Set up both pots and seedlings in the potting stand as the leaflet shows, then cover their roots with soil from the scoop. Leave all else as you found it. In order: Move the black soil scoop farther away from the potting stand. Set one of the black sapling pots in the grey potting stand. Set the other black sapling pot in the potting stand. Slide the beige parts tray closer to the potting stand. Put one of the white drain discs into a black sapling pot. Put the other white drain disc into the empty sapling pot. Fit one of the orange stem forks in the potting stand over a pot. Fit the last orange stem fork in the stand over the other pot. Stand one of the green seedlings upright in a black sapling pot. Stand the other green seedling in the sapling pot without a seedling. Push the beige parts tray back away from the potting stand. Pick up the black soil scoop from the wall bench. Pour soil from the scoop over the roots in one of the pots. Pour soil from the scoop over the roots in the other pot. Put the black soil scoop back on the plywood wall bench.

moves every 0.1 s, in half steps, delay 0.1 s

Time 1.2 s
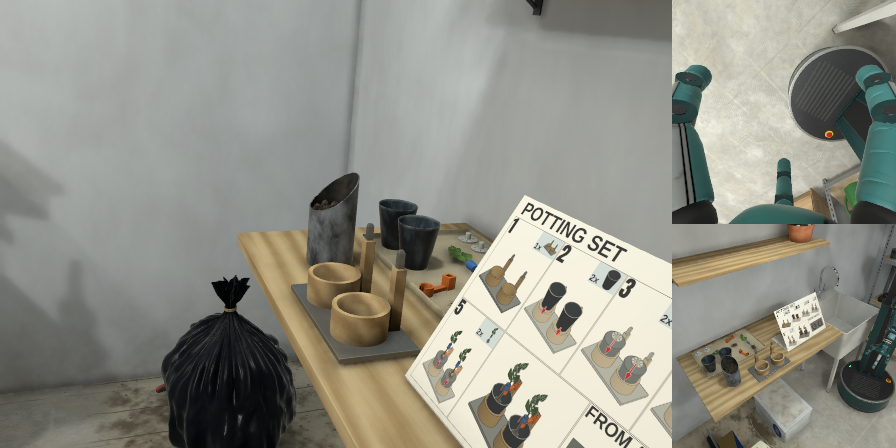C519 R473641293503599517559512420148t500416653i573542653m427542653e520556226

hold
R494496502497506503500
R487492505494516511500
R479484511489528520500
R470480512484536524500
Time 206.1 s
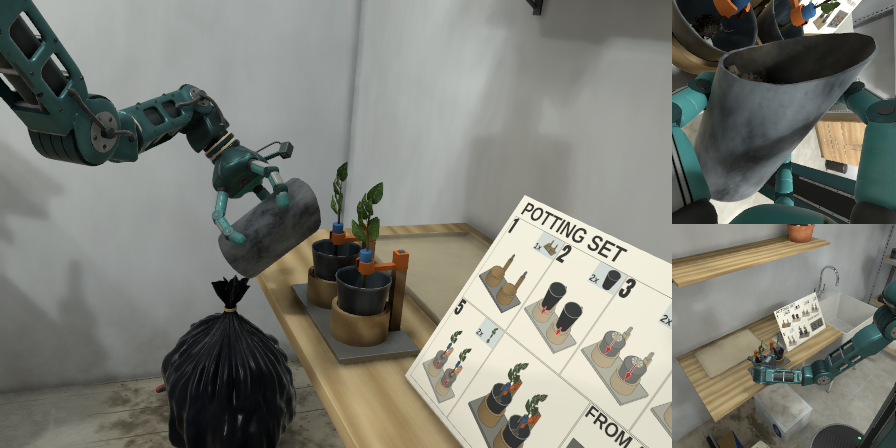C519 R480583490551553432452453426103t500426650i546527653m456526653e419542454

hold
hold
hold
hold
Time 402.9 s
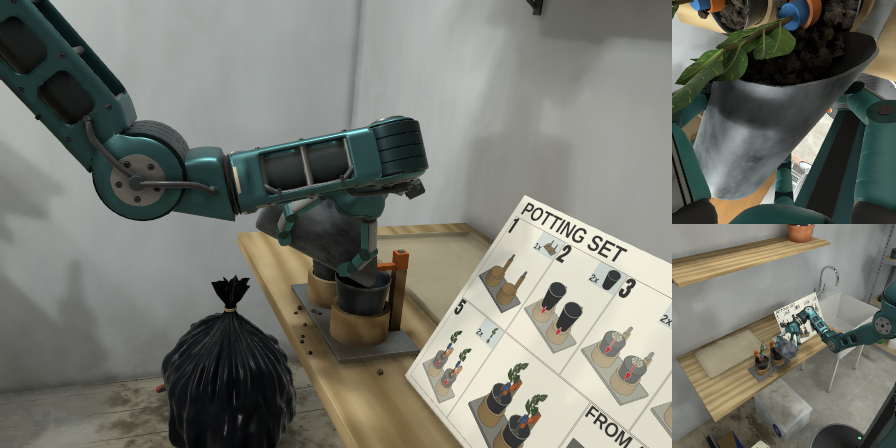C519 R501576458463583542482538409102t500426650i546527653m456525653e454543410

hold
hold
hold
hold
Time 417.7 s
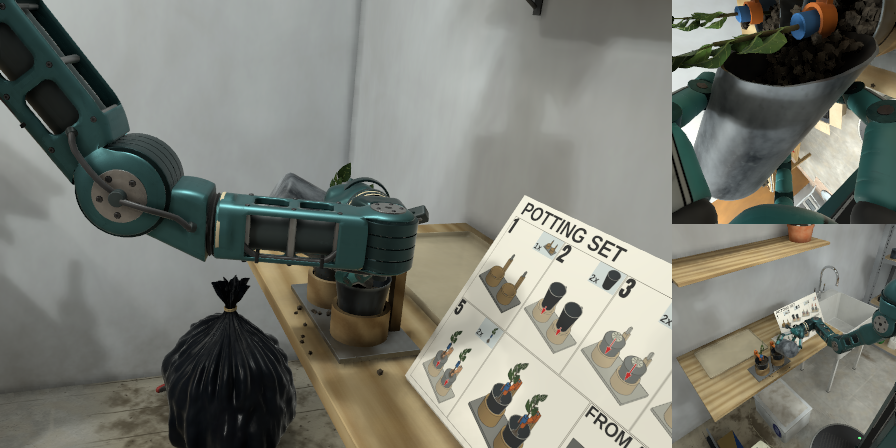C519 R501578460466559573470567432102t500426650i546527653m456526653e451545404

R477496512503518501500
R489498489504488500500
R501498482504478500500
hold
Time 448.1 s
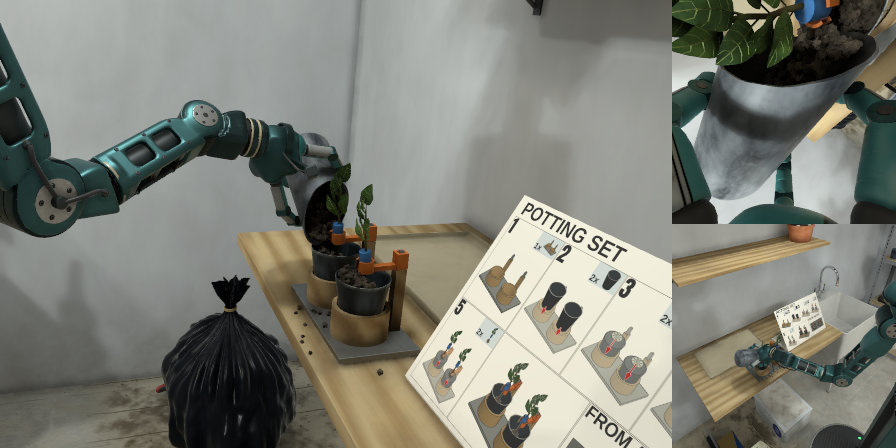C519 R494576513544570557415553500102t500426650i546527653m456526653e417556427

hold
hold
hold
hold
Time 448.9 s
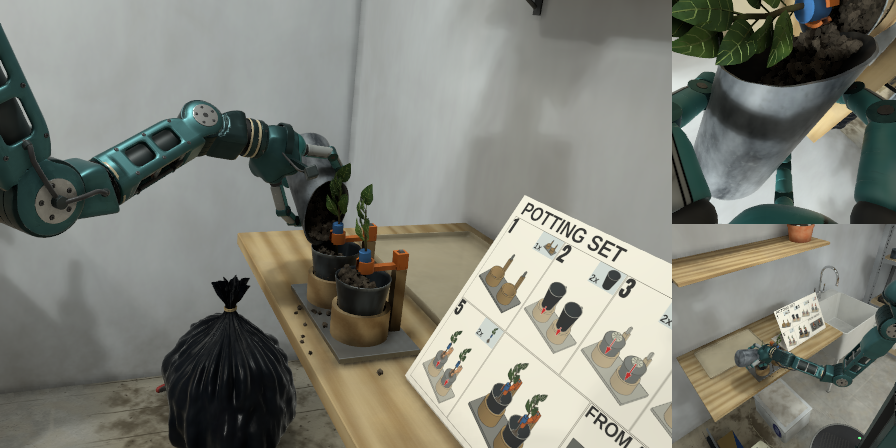C519 R494576513544570557415553500102t500426650i546527653m456525653e417556427

hold
hold
hold
hold
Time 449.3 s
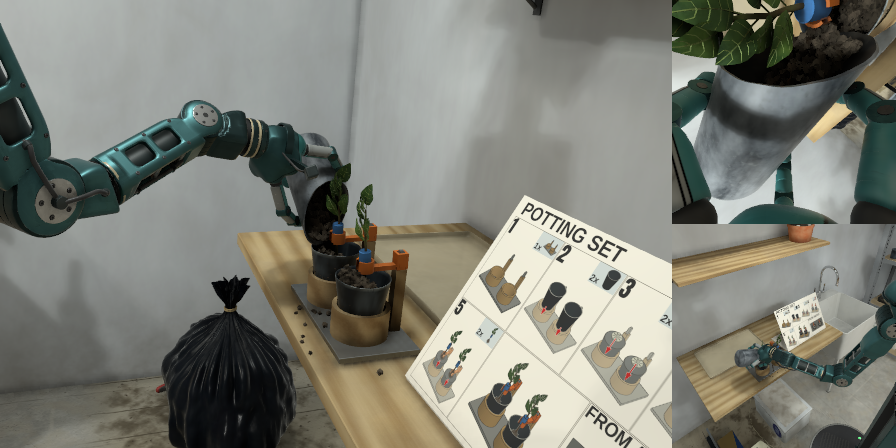C519 R494576513544570557415553500102t500426650i546527653m456526653e417556427

hold
hold
hold
hold
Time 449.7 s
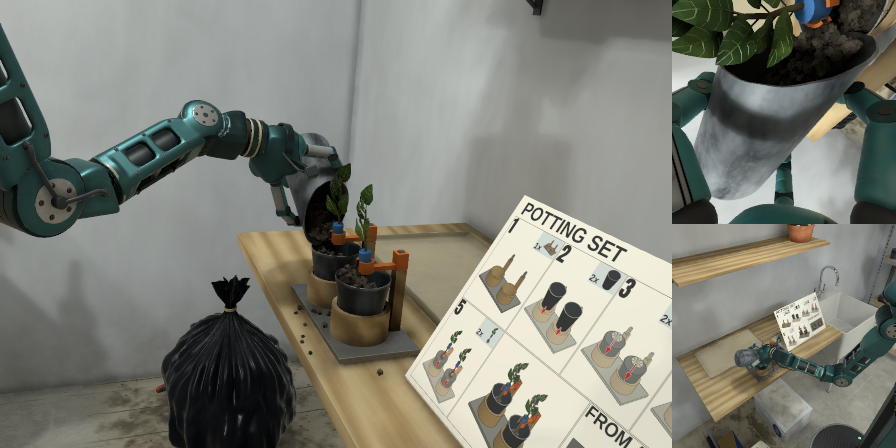C519 R494576513544570557415553500102t500426650i546527653m456526653e417556427

hold
hold
hold
hold
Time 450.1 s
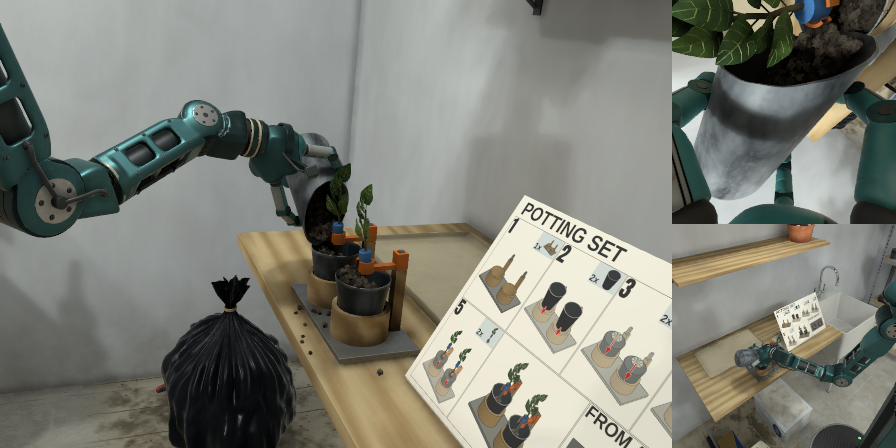C519 R494576513544570557415553500102t500426650i546527653m456526653e417556427

R491500489500482500500
R485500480502468499500
R497498493504492498500
R512496513502526499500
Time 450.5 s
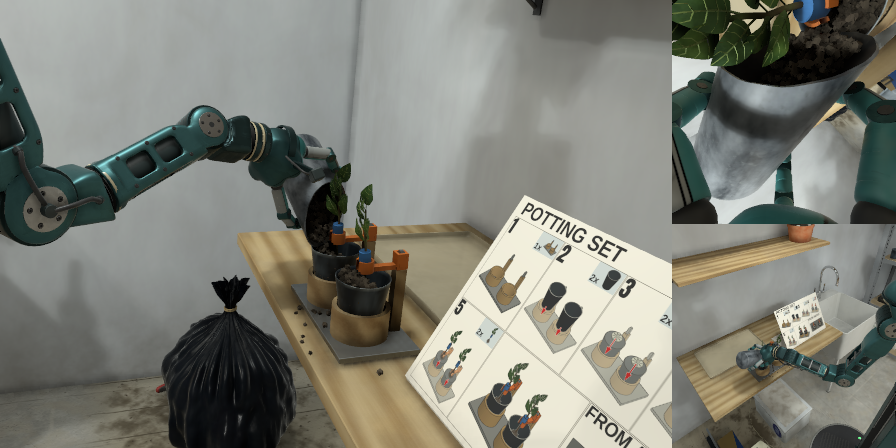C519 R492576511536569562416553490102t500426650i546527653m456526653e416558423

R520498527502542499500
R519498525501540497500
R503498507501510497500
R487498484502476499500
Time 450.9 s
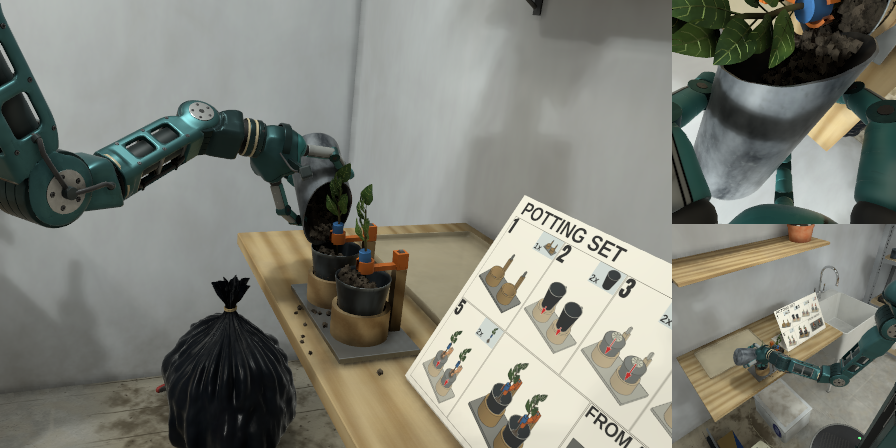C519 R496576516551568552417554512102t500426650i546527653m456525653e418555431

R480498467502458499500
R483494470504462498500
R497496493502494499500
R512500519502526499500
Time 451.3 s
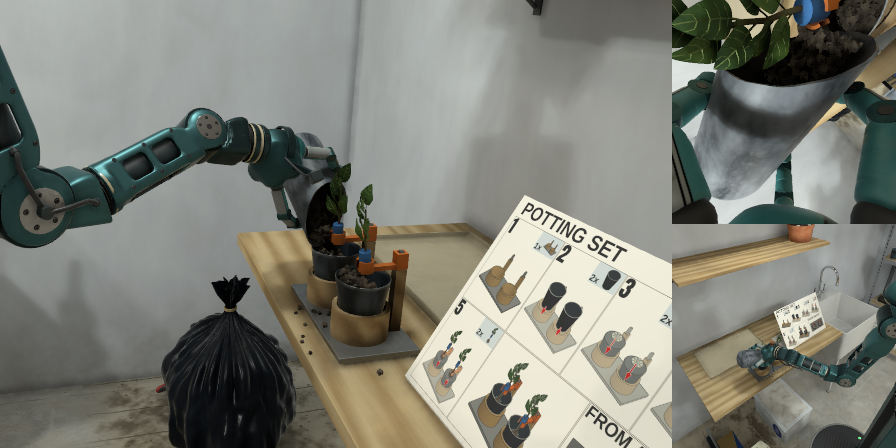C519 R492576510538567564416554492102t500426650i546527653m456526653e415558422

R519500531501542497500
R519498525501540497500
R503496503502508499500
R486498482502474499500
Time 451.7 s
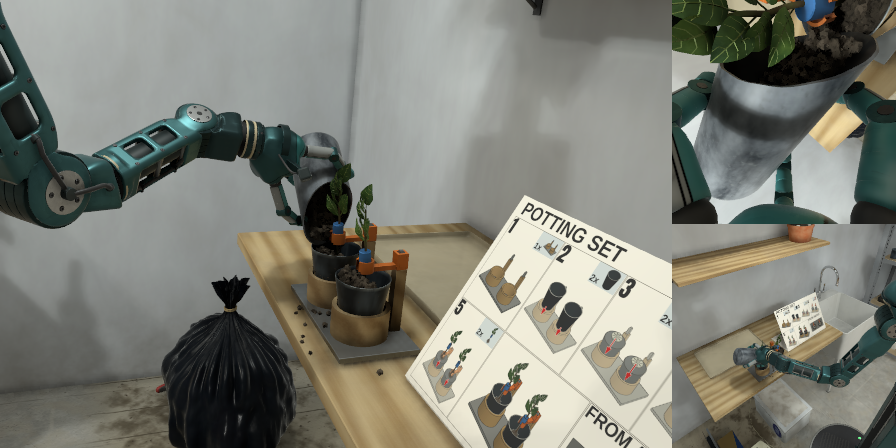C519 R496576516553567553417555514102t500426650i546527653m456525653e417555431

R481498469502458499500
R482494473502462499500
R496496495502494499500
R510502520502526499500
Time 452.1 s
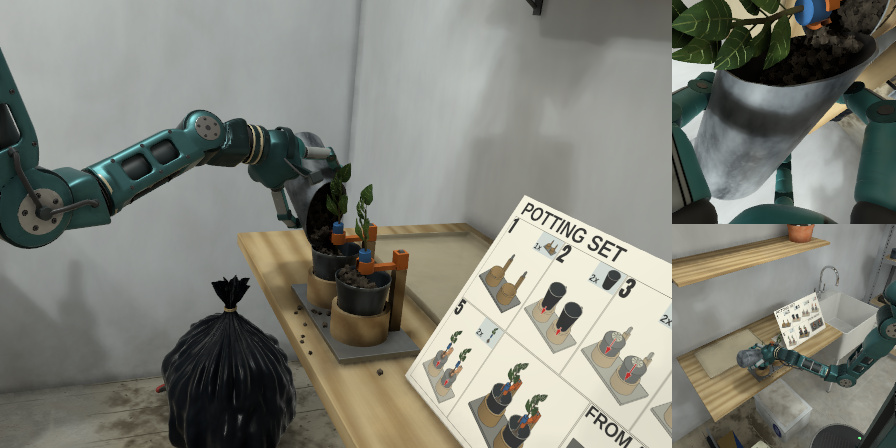C519 R492575511538566565416555494102t500426650i546527653m456525653e415558422

R518500529501542497500
R520498522501540497500
R505496502503510497500
R487498484502476499500
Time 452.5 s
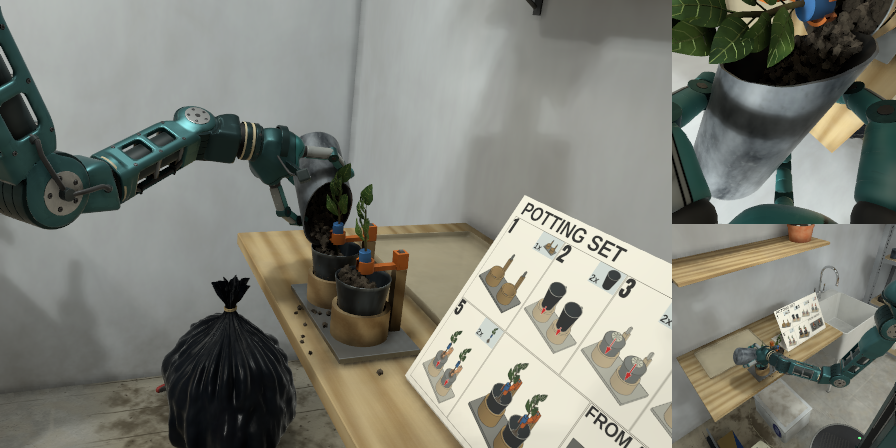C519 R496576516554565554418556515102t500426650i546527653m456525653e417555430

R479498470502458499500
R482494473502462499500
R497496493502494499500
R512500519502526499500
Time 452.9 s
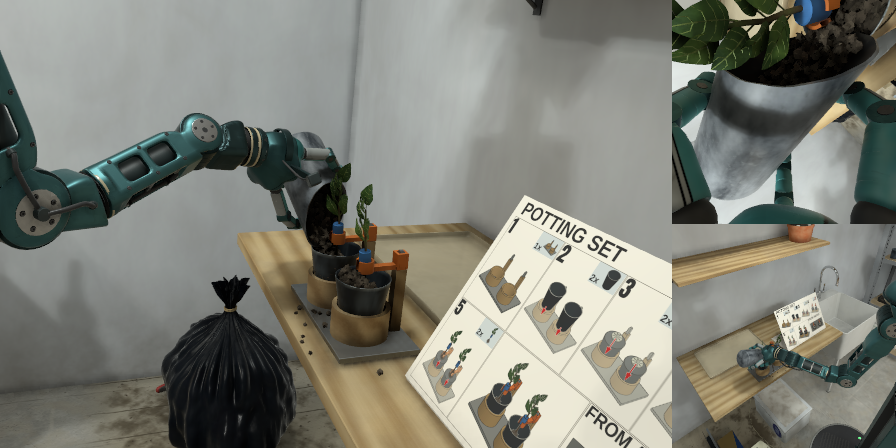C519 R493575511540564565417556496102t500426650i546527653m456526653e415558422

R518502529502542499500
R519498525501538497500
R503496503501508497500
R486496482502476499500
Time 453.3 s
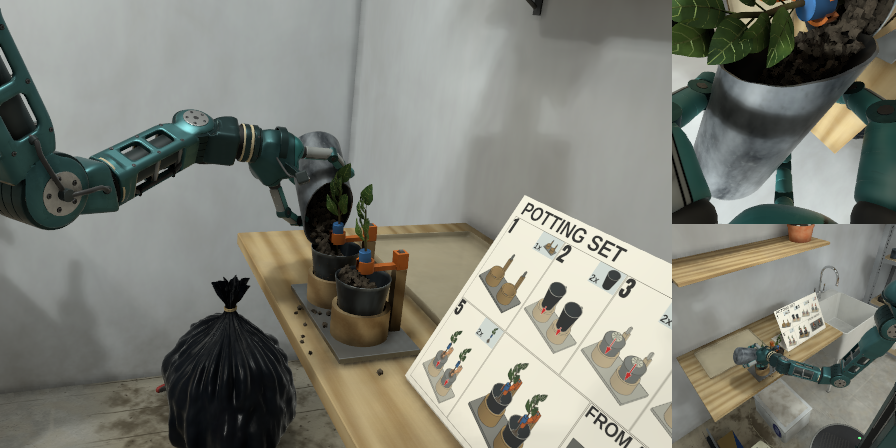C519 R496576516556563554419556517102t500426650i546527653m456525653e417555430

R481498469502460499500
R482496473504462498500
R498498494502492499500
R511498517502526499500
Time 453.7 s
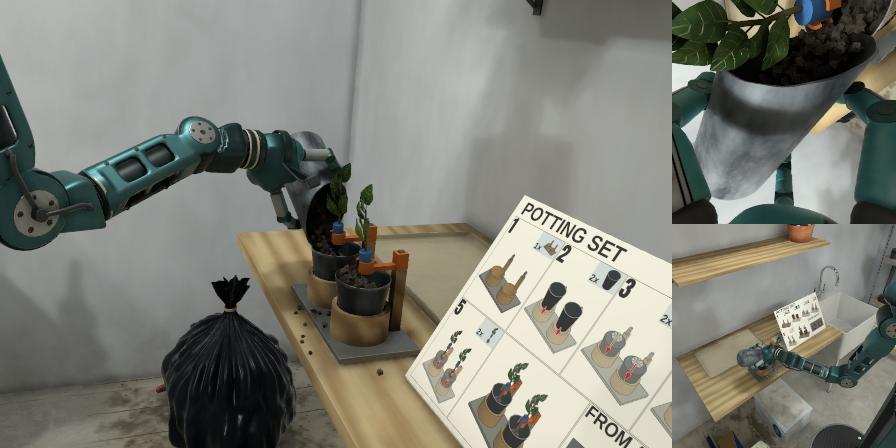C519 R493575511541562567417556498102t500426650i546527653m456526653e414558421

R518500529502542499500
R518498523501540497500
R503496503501508497500
R487496484502476499500
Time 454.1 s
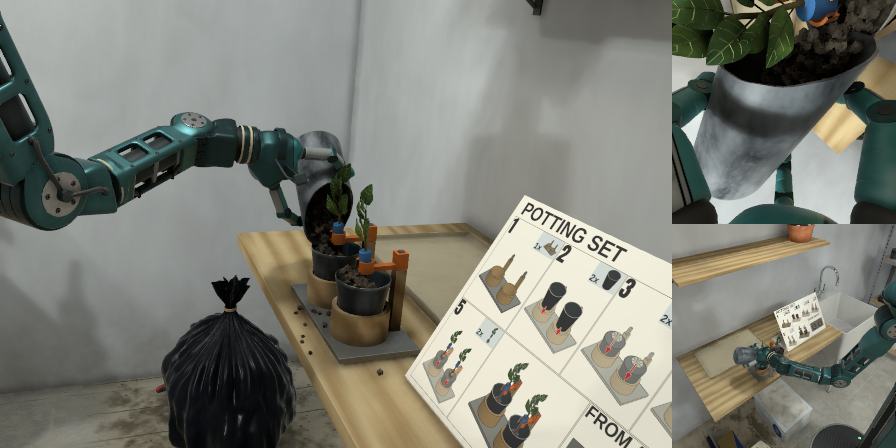C519 R497575516557561555420557519102t500426650i546527653m456525653e416556430

R482498471502460499500
R482496473502462499500
R497498493502492499500
R511498517502526499500
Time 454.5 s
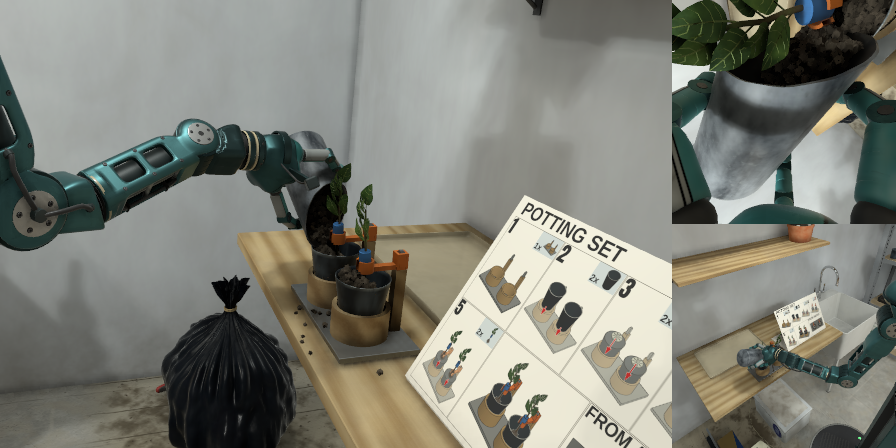C519 R493575511542561567418557501102t500426650i546527653m456526653e414558421

R518500529501542497500
R519496525503540497500
R503496503502508499500
R489496483502478499500
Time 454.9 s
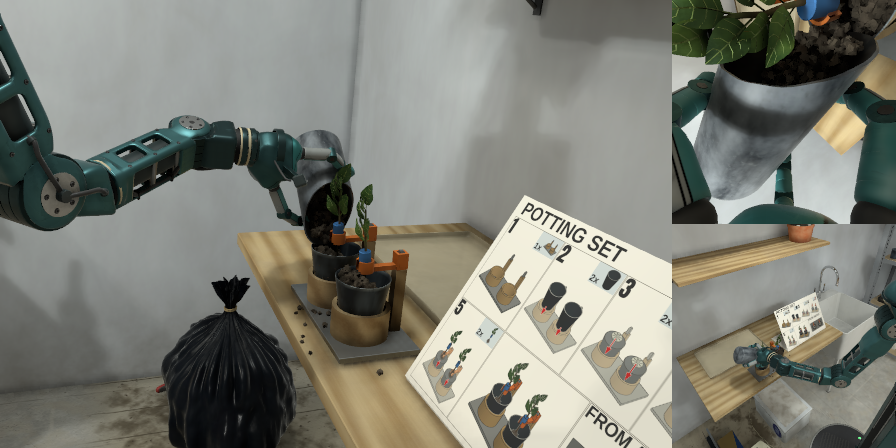C519 R497575516559559556421558522102t500426650i546527653m456525653e416556430

R488496481502478499500
hold
hold
R499502503
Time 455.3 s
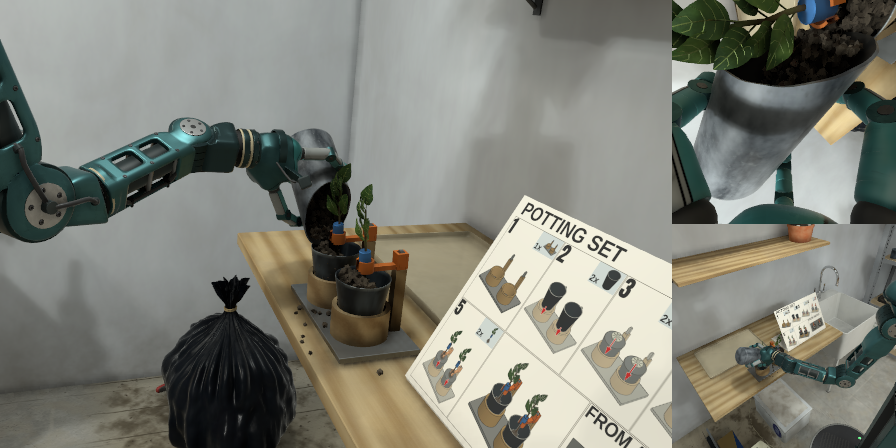C519 R495575513552559562419558513102t500426650i546527653m456525653e415557425

hold
hold
hold
hold
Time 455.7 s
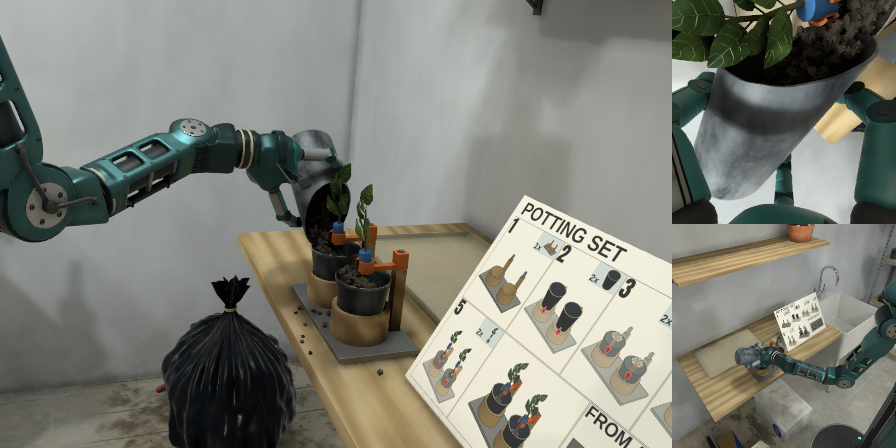C519 R495575514552559562419558513102t500426650i546527653m456525653e415557425

hold
hold
hold
hold
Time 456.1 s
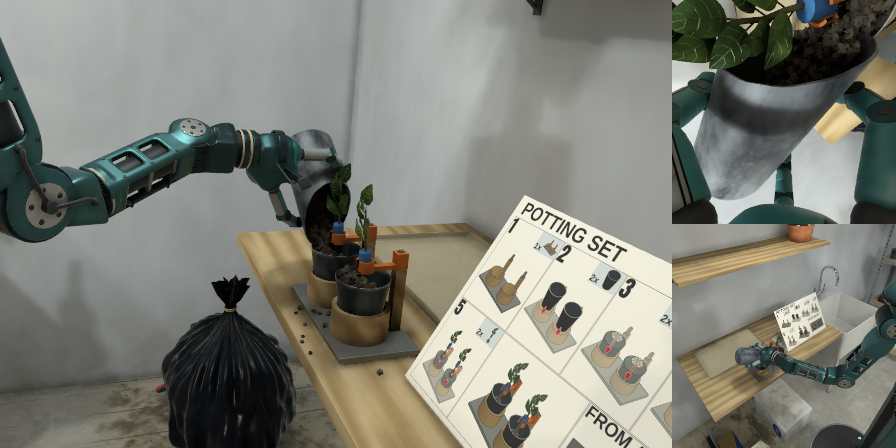C519 R495575514552559562419558513102t500426650i546527653m456525653e415557425

hold
hold
hold
hold
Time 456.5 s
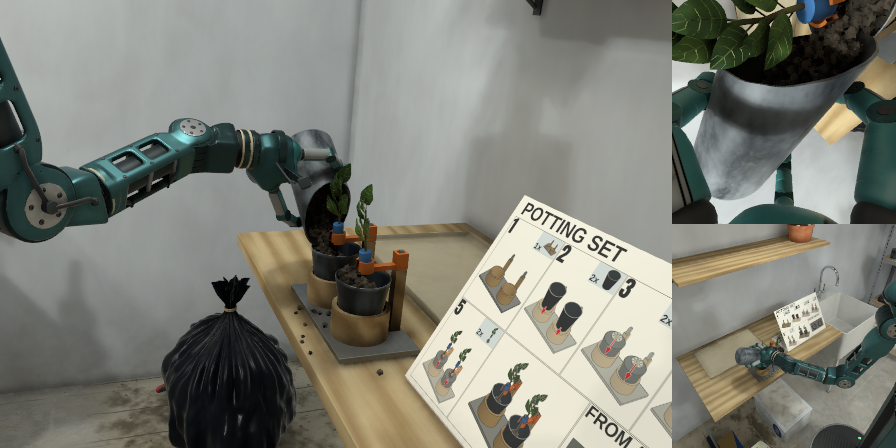C519 R495575513552559562419558513102t500426650i546527653m456525653e415557425

hold
hold
hold
hold
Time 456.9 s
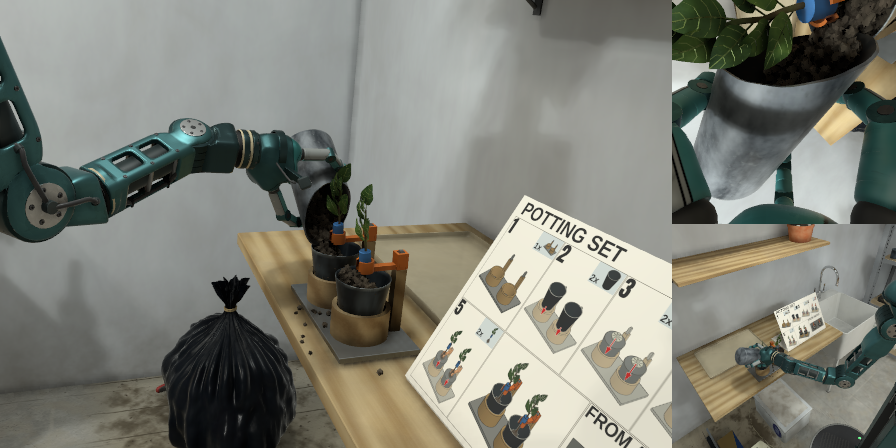C519 R495575514552559562419558513102t500426650i546527653m456525653e415557425

hold
hold
hold
hold
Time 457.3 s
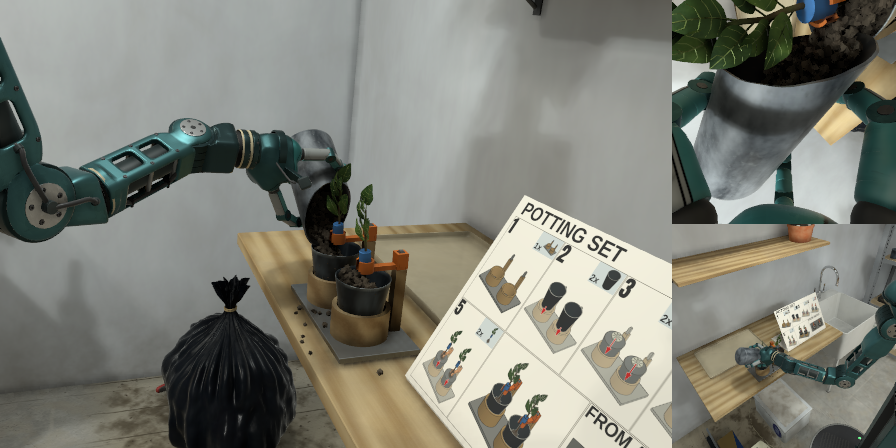C519 R495575514552559562419558513102t500426650i546527653m456525653e415557425

hold
hold
hold
hold
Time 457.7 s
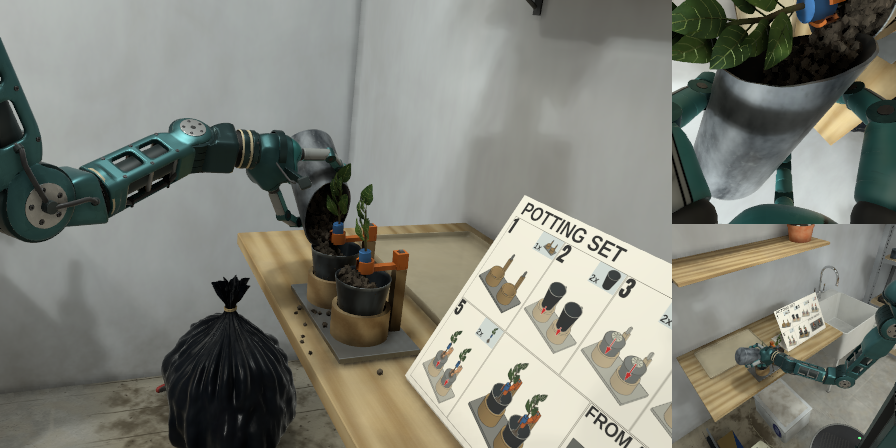C519 R495575514552559562419558513102t500426650i546527653m456525653e415557425

hold
hold
hold
hold
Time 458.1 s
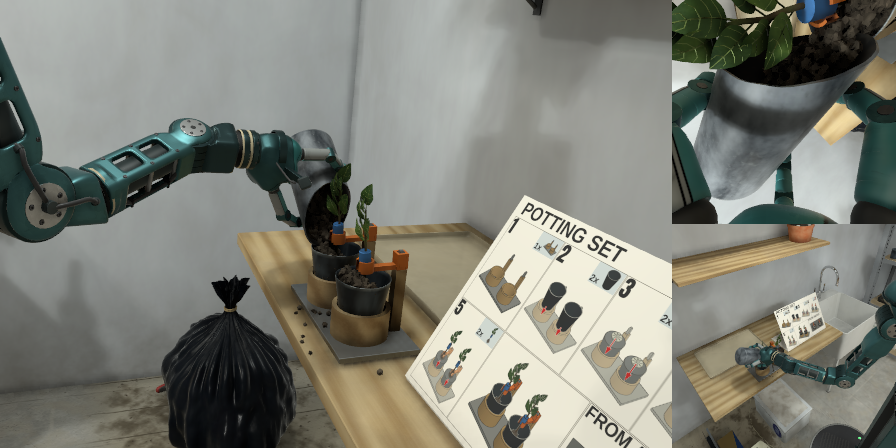C519 R495575514552559562419558513102t500426650i546527653m456525653e415557425

hold
hold
hold
hold
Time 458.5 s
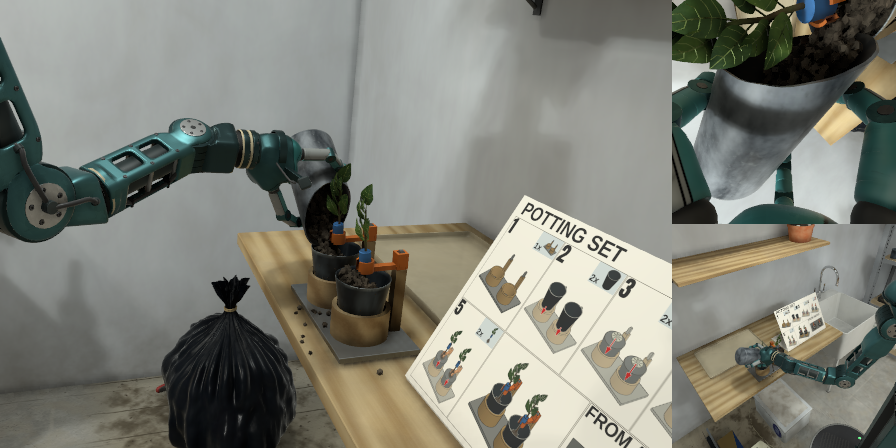C519 R495575514552559562419558513102t500426650i546527653m456525653e415557425

hold
hold
hold
hold
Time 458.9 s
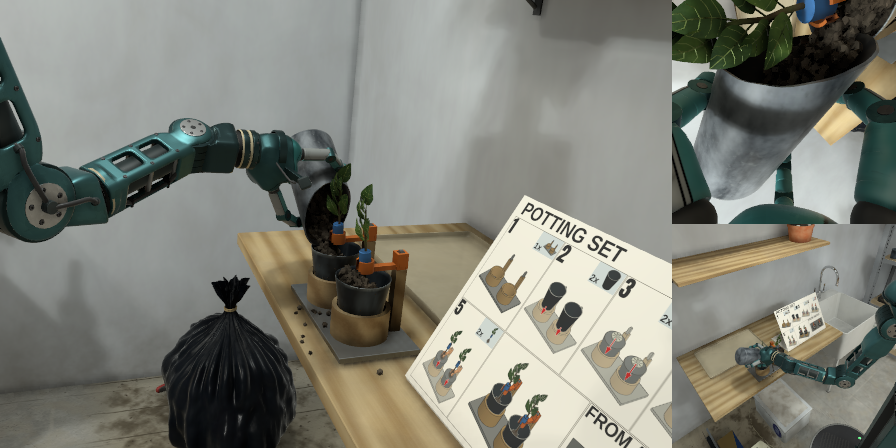C519 R495575514552559562419558513102t500426650i546527653m456525653e415557425

hold
hold
hold
hold
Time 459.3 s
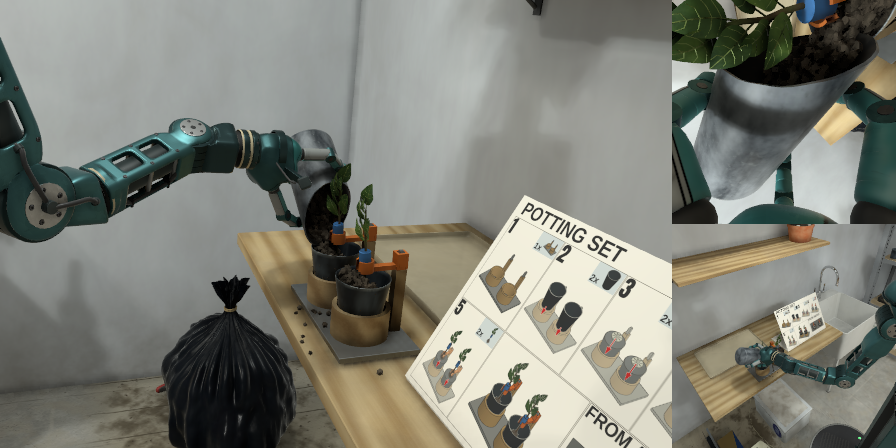C519 R495575514552559562419558513102t500426650i546527653m456525653e415557425

hold
hold
hold
hold
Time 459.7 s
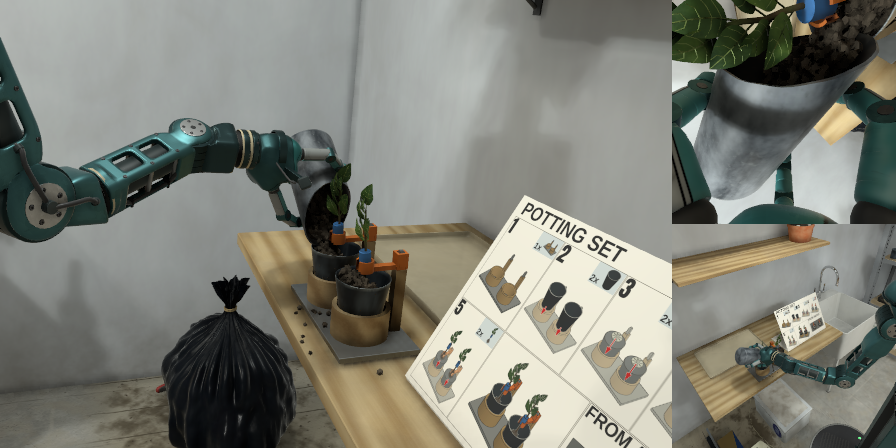C519 R495575514552559562419558513102t500426650i546527653m456525653e415557425

hold
hold
hold
hold
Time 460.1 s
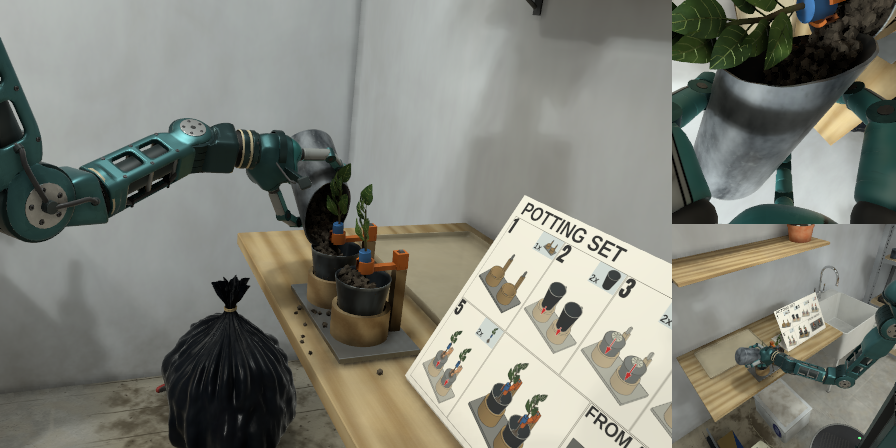C519 R495575514552559562419558513102t500426650i546527653m456525653e415557425

hold
hold
hold
hold
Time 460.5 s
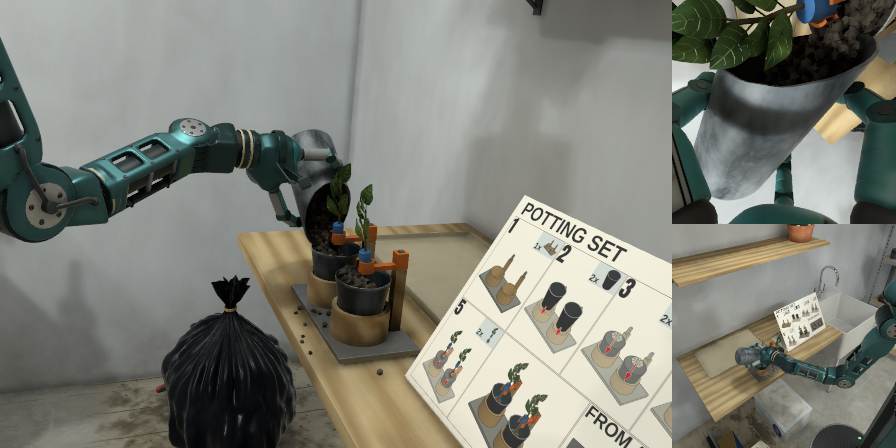C519 R495575514552559562419558513102t500426650i546527653m456525653e415557425

hold
hold
hold
hold
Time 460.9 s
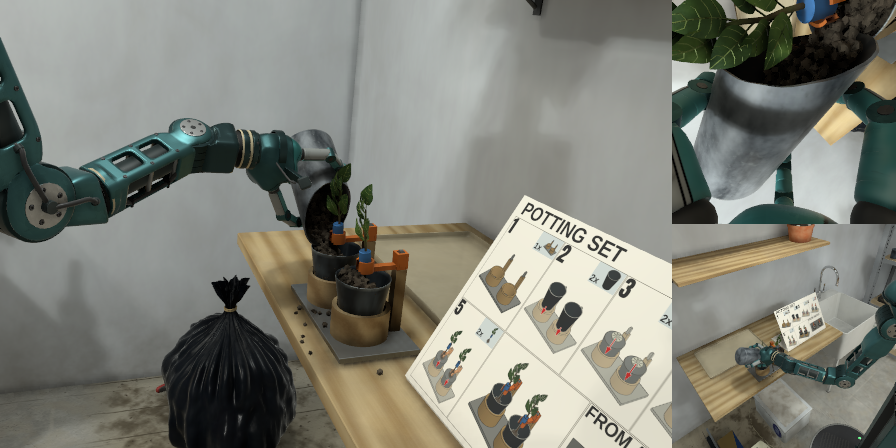C519 R495575514552559562419558513102t500426650i546527653m456525653e415557425

hold
hold
hold
hold
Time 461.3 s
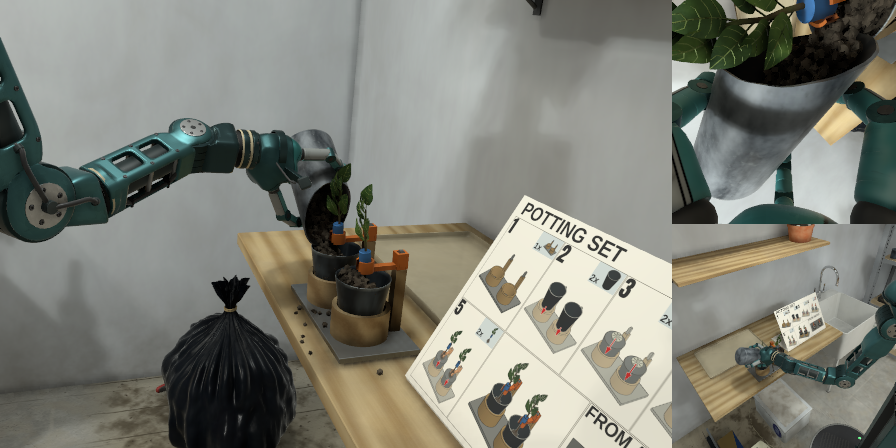C519 R495575514552559562419558513102t500426650i546527653m456525653e415557425

hold
hold
hold
hold
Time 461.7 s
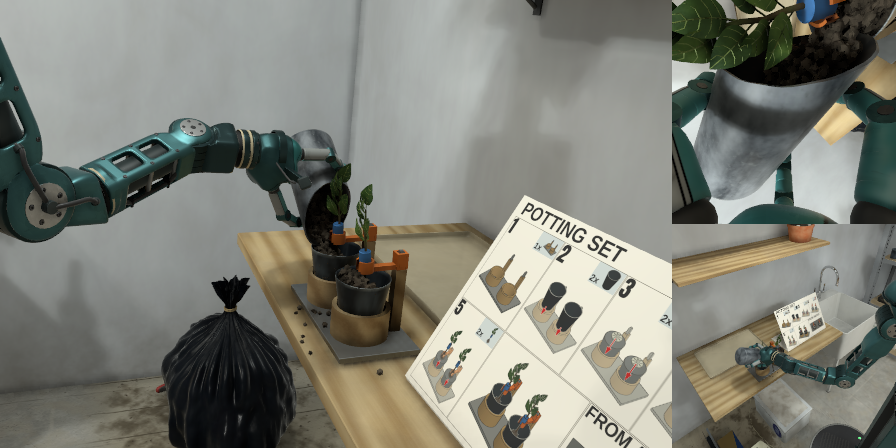C519 R495575514552559562419558513102t500426650i546527653m456525653e415557425

hold
hold
hold
hold
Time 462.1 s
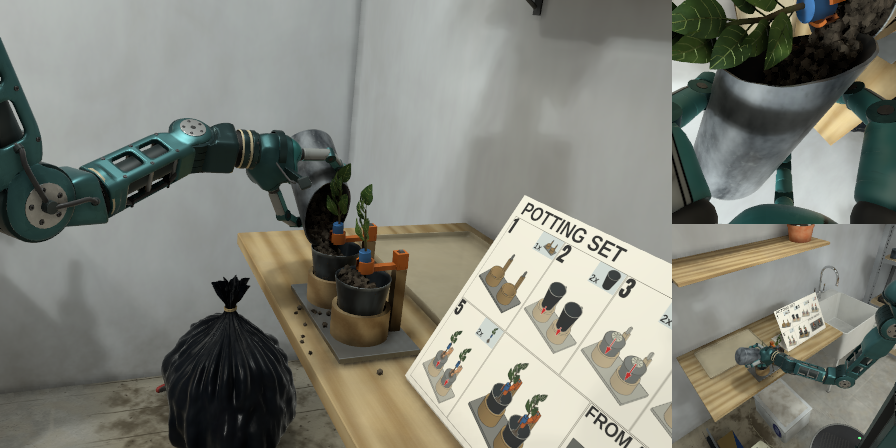C519 R495575514552559562419558513102t500426650i546527653m456525653e415557425

hold
R493500488500482500500
R486500477498464501500
R493498483499478498500
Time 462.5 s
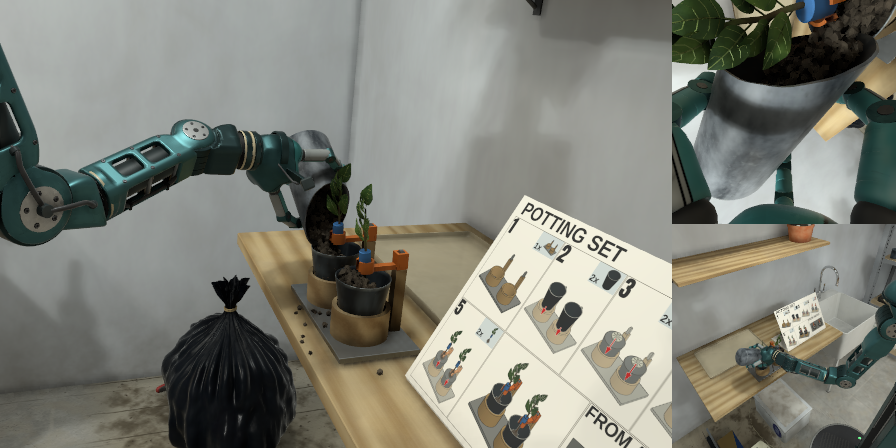C519 R493576512546559566418557505102t500426650i546527653m456525653e414558423

R506496504501514497500
R515500522502538499500
R521498530502546499500
R518498523500538500500
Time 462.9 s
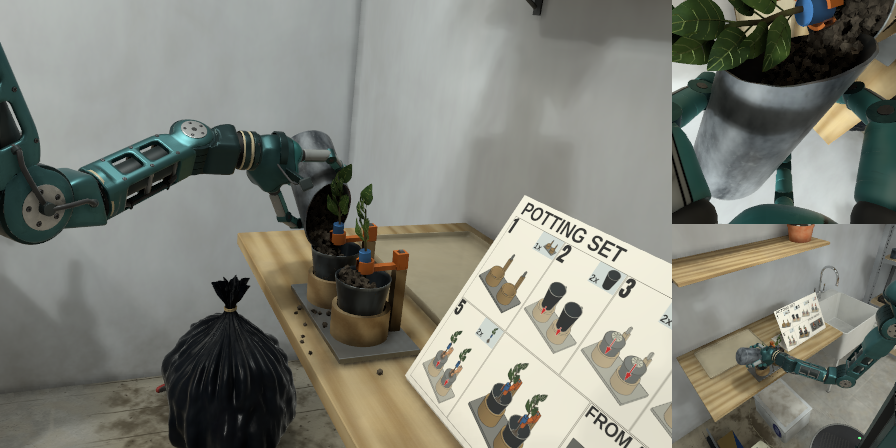C519 R496575513553559561420558515102t500426650i546527653m456525653e415558424

R499496503500502500500
R481498480500466500500
R477498466500454500500
R481496469502456499500
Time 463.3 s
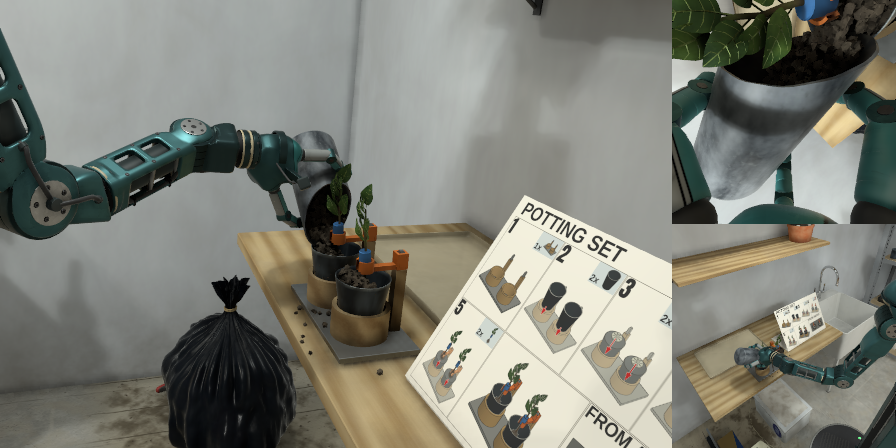C519 R494576514550559563419557511102t500426650i546527653m456526653e415557426

R494496490502484499500
R509498511502520499500
R518500527500540500500
R522500528499548498500
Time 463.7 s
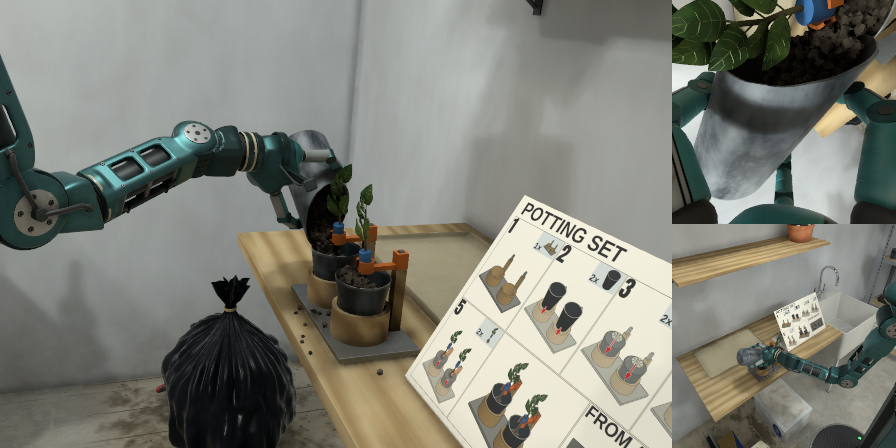C519 R494575512549559565419557509102t500426650i546527653m456525653e414558422

R514496518501532497500
R494496496502492499500
R480498478500462500500
R478498468500454500500
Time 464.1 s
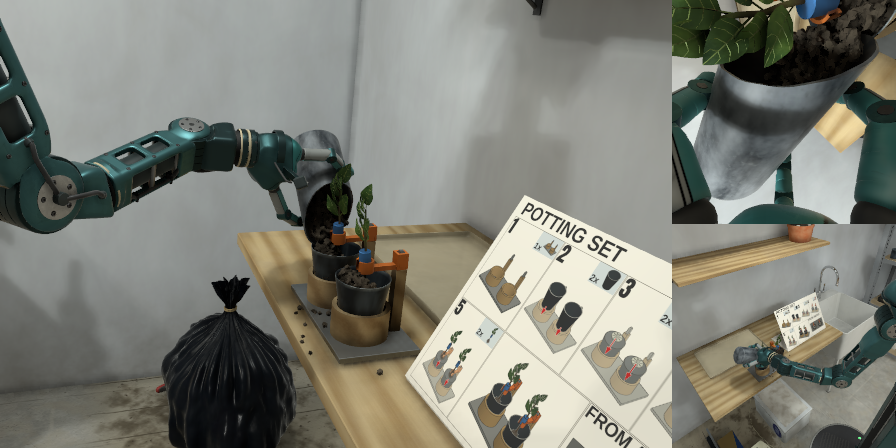C519 R496576515554558560420557517102t500426650i546527653m456525653e416556428

R484496472500462500500
R497496493502492499500
R512498514502524499500
R520500527500542500500
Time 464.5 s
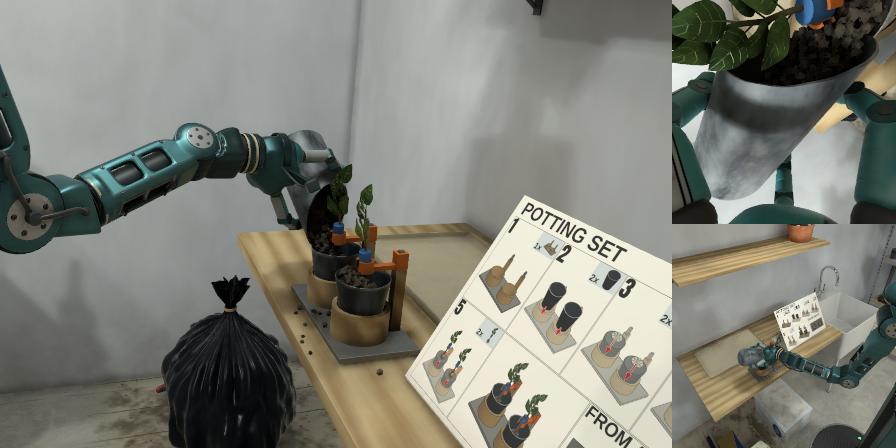C519 R493575511544558568418557504102t500426650i546527653m456526653e413559420

R522498528500550500500
R510496513501526497500
R489496494501484497500
R479500476498458501500
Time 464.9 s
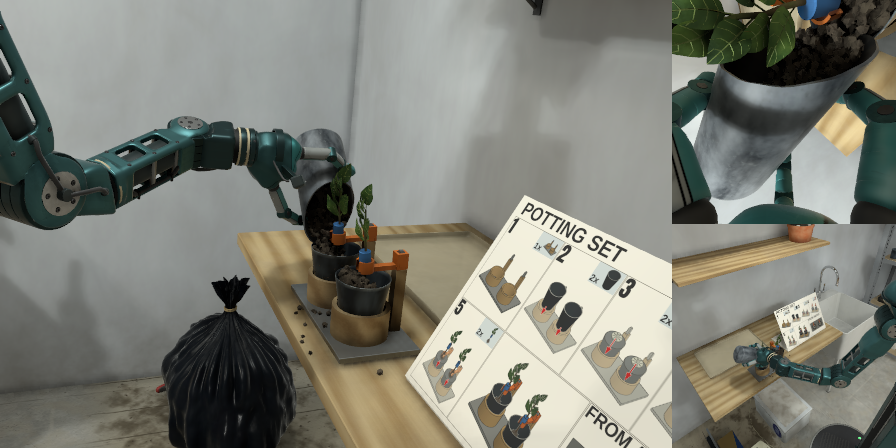C519 R497575515559558557422558522102t500426650i546527653m456525653e416555430

R479496470500454500500
R486496476502466499500
R500498496502500499500
R513500516500530500500
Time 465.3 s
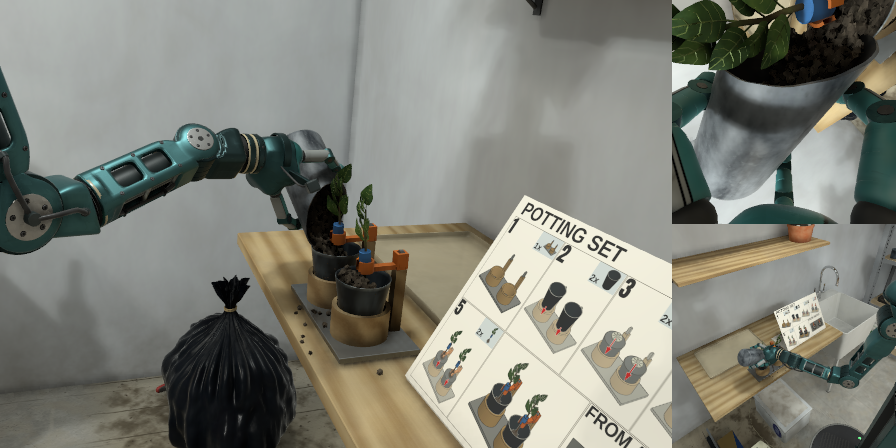C519 R493575510542558570418557501102t500426650i546527653m456526653e413559419

R520500528500544500500
R522498528502546499500
R506494510502516499500
R487494488500476500500
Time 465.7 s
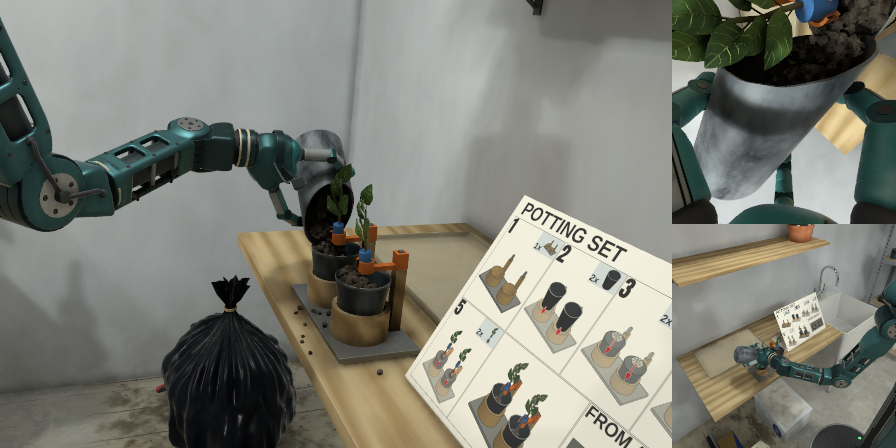C519 R497575516560557556422558525102t500426650i546527653m456525653e416556429

R478498472500458500500
R480498467500456500500
R489498479502472499500
R505498502501506497500
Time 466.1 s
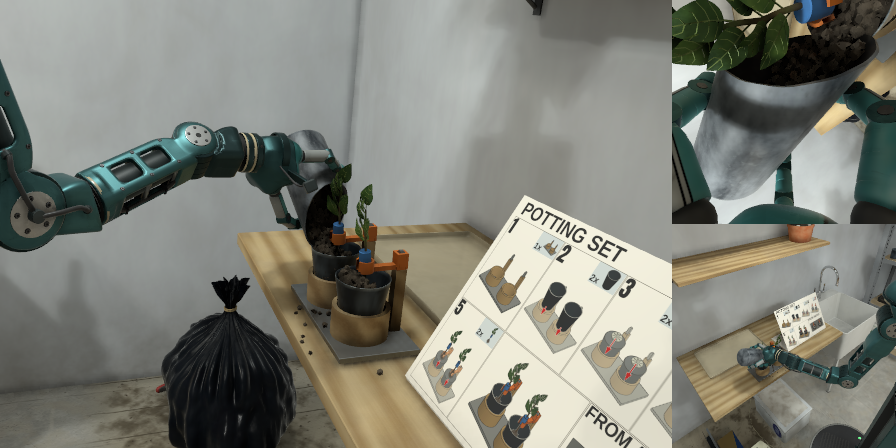C519 R493575511542558570418557502102t500426650i546527653m456526653e414558421

R515502520500532500500
R520500528500546500500
R520496527502544499500
R503492507501510497500
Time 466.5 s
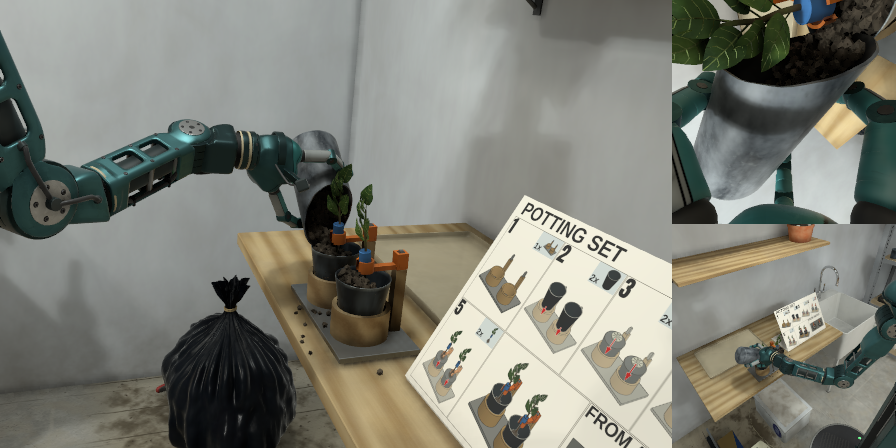C519 R496575515558558558421557522102t500426650i546527653m456525653e415557426

R483496485500470500500
R477500470500454500500
R480498467502456499500
R492498481502480499500
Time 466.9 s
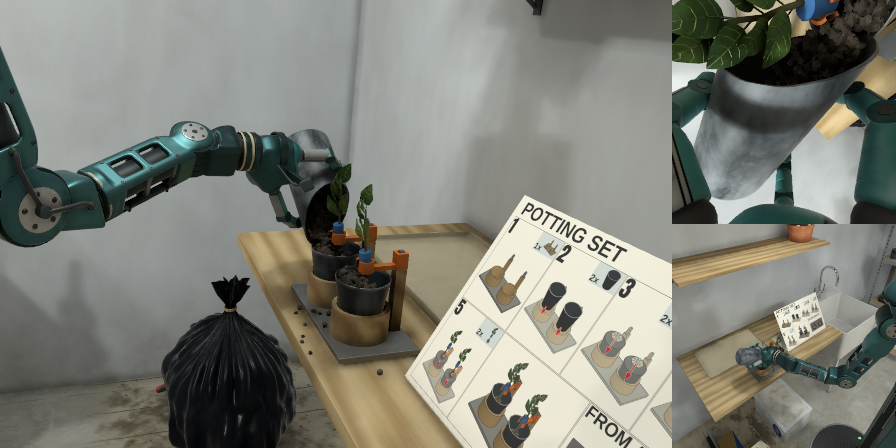C519 R493575512546557568418557507102t500426650i546527653m456525653e414558423

R509498505500514500500
R516500524500536500500
R520498528500546500500
R516496524501538497500
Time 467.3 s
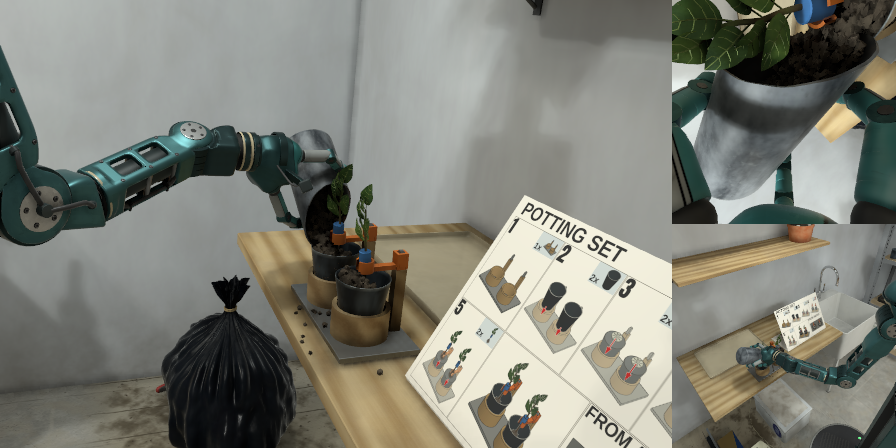C519 R495575513553557562420557516102t500426650i546527653m456526653e414558423

R499494503501500497500
R483496485500472500500
R485496485500476500500
hold
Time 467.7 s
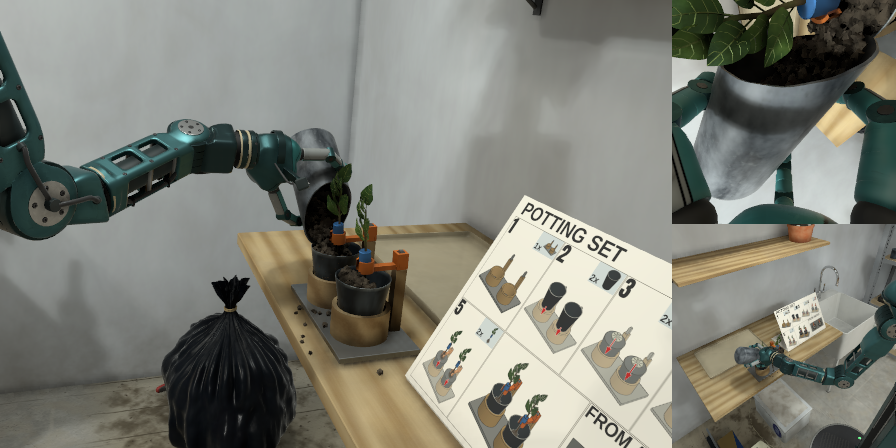C519 R495574514553557563420558516102t500426650i546527653m456525653e415557426

hold
hold
hold
R499498498
